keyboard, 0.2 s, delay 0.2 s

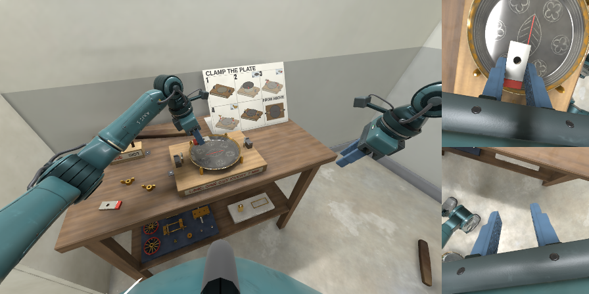R 347 324 329, -24 94 23, 65 -2 76, 40. L -76 365 466, 32 94 11, 36 -1 -93, 25. Base. Head 0 41. Camera 481, 0 66 76, 100 0 0

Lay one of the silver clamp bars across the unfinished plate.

L> d38 w7 x25
